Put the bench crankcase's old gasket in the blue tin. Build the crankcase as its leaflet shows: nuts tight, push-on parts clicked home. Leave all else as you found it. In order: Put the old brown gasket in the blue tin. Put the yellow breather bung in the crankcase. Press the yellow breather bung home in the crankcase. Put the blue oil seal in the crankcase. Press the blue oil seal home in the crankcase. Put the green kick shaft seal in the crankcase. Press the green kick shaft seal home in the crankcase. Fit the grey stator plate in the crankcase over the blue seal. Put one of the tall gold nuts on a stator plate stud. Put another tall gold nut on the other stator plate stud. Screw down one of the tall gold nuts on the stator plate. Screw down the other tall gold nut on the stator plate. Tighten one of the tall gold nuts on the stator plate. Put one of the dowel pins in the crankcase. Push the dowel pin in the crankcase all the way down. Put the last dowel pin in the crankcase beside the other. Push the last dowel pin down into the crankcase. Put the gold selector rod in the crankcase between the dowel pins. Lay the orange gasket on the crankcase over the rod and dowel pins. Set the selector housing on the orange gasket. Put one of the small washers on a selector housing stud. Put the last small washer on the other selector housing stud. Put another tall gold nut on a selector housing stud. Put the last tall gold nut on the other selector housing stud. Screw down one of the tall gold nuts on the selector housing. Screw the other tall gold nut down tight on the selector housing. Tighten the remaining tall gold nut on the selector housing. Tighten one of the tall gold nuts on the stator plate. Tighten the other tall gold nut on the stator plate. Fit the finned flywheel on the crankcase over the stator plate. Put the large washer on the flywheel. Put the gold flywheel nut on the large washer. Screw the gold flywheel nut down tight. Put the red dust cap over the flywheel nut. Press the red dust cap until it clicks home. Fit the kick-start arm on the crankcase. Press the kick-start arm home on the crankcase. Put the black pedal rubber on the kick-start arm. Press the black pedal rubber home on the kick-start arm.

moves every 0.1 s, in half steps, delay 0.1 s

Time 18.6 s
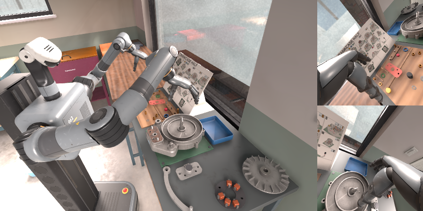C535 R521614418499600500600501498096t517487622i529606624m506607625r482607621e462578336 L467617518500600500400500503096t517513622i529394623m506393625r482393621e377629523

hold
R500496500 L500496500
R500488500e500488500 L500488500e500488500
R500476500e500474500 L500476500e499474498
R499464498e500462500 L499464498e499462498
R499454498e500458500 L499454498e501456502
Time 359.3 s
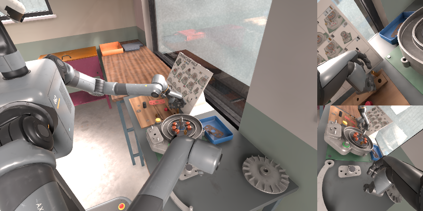C535 R531643347501600499535500594030t517524623i526570625m506570624r487541566e465591258 L519665467499600500403499477010t517473608i526435609m506456575r487459566e405616465

L504524500
L502522499
L500518500
L500510500500502500500
hold
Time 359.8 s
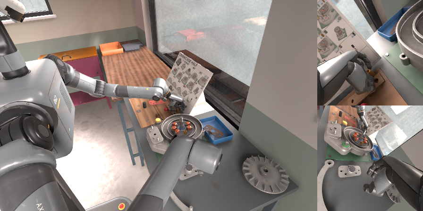C535 R531643347501600499535500594030t517524623i526570625m506570624r487541566e465591258 L519670467499600500402499478010t517473608i526435609m506456575r487459566e406617463

hold
L500500500
hold
Lt500498500i500503500
Lt500496500i500505500
Lt500496500
Lt500497500i500505500
Lt500498500i500505500
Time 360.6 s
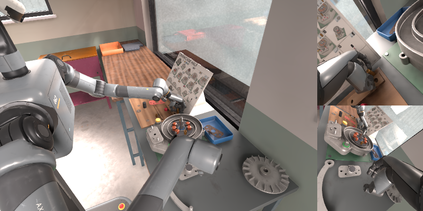C535 R531643347501600499535500594030t517524623i526570625m506570624r487541566e465591258 L519671467499600500402499478004t517469608i525440609m506456575r487459566e406617463

Lt500498500i500505500
Lt500497500i500505500
Lt500501499i500501499
Lt501498498i500502498m500500498r500500498
Lm500500497r500500497
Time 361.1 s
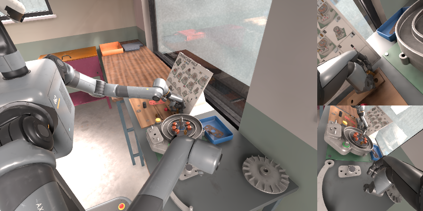C535 R531643347501600499535500594030t517524623i526570625m506570624r487541566e465591258 L519671467499600500402499478002t517469608i525444609m506456575r487459566e406617463

Lt501496499i500504499
Lt500497499m500500497r500500497
Lm500500497r500500497
Lm500500497
Lm500500497r500499498
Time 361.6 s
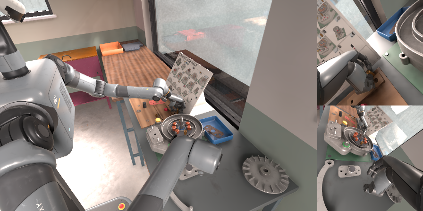C535 R532643347501600499535500594030t517524623i526570625m506570624r487541566e465591258 L520671467499600500402499478001t517468607i525444609m506456570r487459561e406617463

hold
L497492499
L497486499
L498482501
L500480500
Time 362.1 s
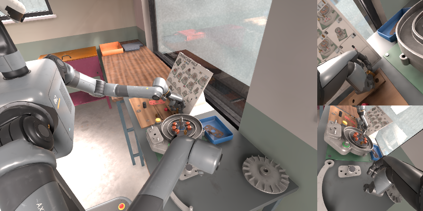C535 R532643347501600499535500594030t517524623i526570625m506570624r487541566e465591258 L519668467499600500402499478001t517468607i525445609m506456568r487458560e406617464

L500476500
L498474497
L492470484500498500500
L484468470500496500500
L475464455501494497500
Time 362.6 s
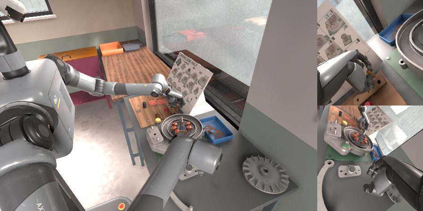C535 R532644347501600499535500594030t517524623i526570625m506570624r487541566e465591258 L518661464499600500403499477001t517468607i525445609m506456568r487458560e404617465

L467462443501492497500
L463460431499492498500e476512496
L460458424499492498500e481512493
L457462418499490498500e484518486
L455468415499490498500e487520480
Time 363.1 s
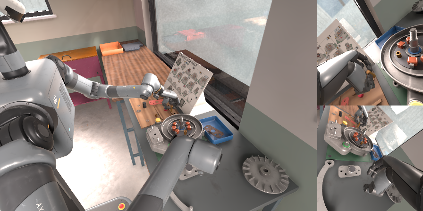C535 R531643347501600499535500594030t517524623i526570625m506570624r487541566e465591258 L507650445502600499405502468001t517468607i525445609m506456568r487458560e397621462

L454478413499490498500
L455486411499490498500
L453492409499490498500
L455494411499490498500
L455496415500490500500
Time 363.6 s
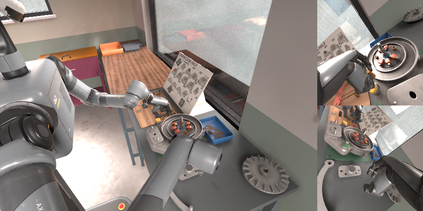C535 R531643347501600499535500594030t517524623i526570625m506570624r487541566e465591258 L495646420505600499409505459001t517468607i525445609m506456568r487458560e395628453

L459496422500490500500
L465500435499492498500
L474502450499494498500
L484510470
L493516485e497500499
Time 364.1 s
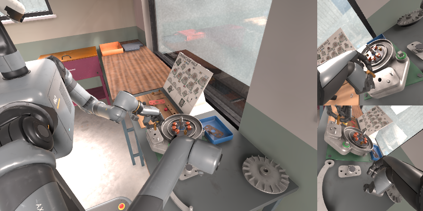C535 R531643347501600500535500594030t517524623i526570625m506570624r487541566e465591258 L486646405507600499412506453001t517468607i525445609m506456568r487458560e394632445

L497516495
L499512498i500504498m500500499r500500499
hold
hold
hold
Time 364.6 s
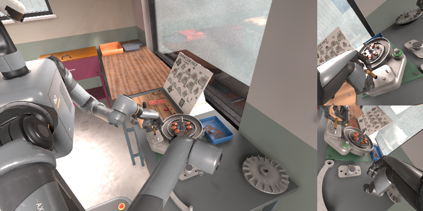C535 R531643347501600499535500594030t517524623i526570625m506570624r487541566e465591258 L486648404507600499412506453001t517468607i525445609m506456567r487458559e394632446

L498502501500498500500
L498506501
L499510498501500502500
L499512498
L499508498
L500508500502498499500
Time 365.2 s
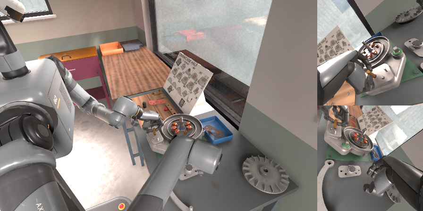C535 R531643347501600499535500594030t517524623i526570625m506570624r487541566e465591258 L486651403506600500412505453001t517468607i525445609m506456567r487458559e393632445

L500508500
L500508500500500500500
L500508500
L500510500
L500510500
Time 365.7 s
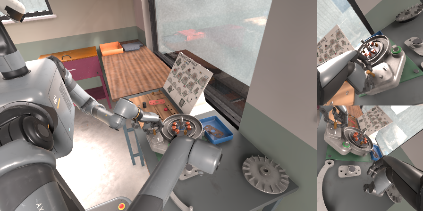C535 R531643347501600499535500594030t517524623i526570625m506570624r487541566e465591258 L486653403506600500412506452001t517468607i525445609m506456567r487458559e392632445

L500510500
L500508500
hold
hold
Lt501498500i500502498
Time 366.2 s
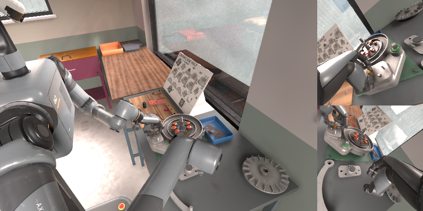C535 R531643347501600499535500594030t517524623i526570625m506570624r487541566e465591258 L486655403506600500412506452001t517468607i525445609m506456567r487458559e392632445

Lt500499500i500501500
Lt500501500i500499500
Lt500502500i500498500
Lt500503500i500498500
Lt500503500i500497500
Li500497500
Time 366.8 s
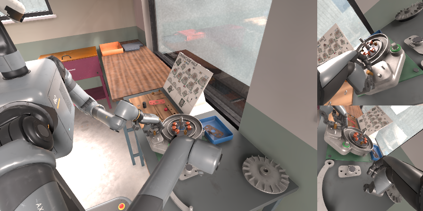C535 R531643347501600499535500594030t517524623i526570625m506570624r487541566e465591258 L486655403506600500412506452004t517470607i525443609m506456567r487458559e392632445

Lt501500500i500496500m500500504r500501504
Lt500498500m500500506r500501505
Lm500500506r500501505
Lt500498500m500500504r500500504
hold
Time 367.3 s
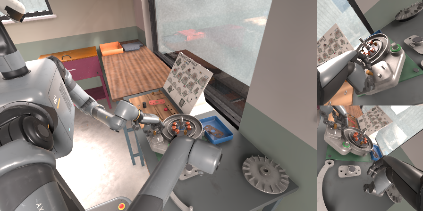C535 R531643347501600499535500594030t517524623i526570625m506570624r487541566e465591258 L486655403506600500412506452006t517470607i525439609m506456573r487460564e392632445

L500498500m500500502r500500502
L500490500
L500482500
L500476500
L498474501
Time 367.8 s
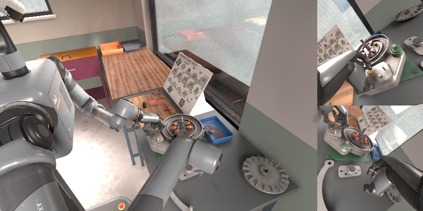C535 R531643347501600499535500594030t517524623i526570625m506570624r487541566e465591258 L486652403506600500412506452005t517469607i525439609m506457575r487460567e393632445

L500478500
L500484500
hold
hold
L499492498
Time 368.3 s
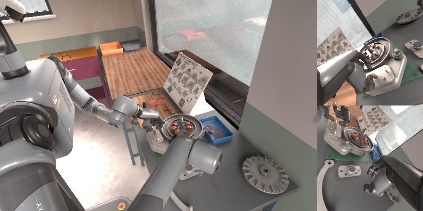C535 R531643347501600499535500594030t517524623i526570625m506570624r487541566e465591258 L486648403506600500412506452005t517469607i525439609m506457575r487460567e394632445

L499484498e509498504
L500480500
L501482502
L500488500
hold
